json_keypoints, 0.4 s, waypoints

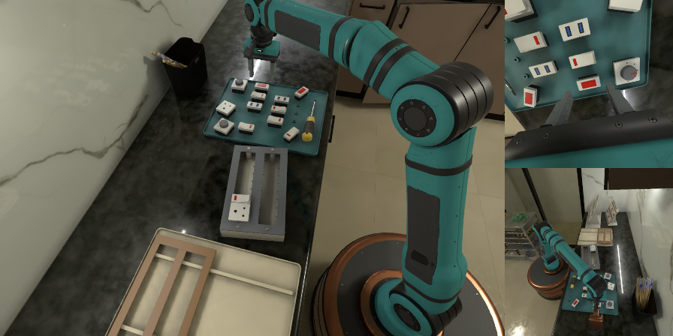R 546 -664 81, 0 0 -100, 98 -21 0, 62. Base. Camera 513 157 692, 6 -57 -82, -100 -6 -3
{"arm": {"points": [545.6, -664.2, 200.9, 505.9, -655.5, 80.9, 585.9, -672.6, 81.0]}, "base": [0.0, 0.0, 0.000]}

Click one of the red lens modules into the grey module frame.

{"arm": {"points": [545.9, -664.7, 159.2, 506.2, -656.0, 39.1, 586.2, -673.0, 39.3]}, "base": [-0.1, -0.1, 0.000]}
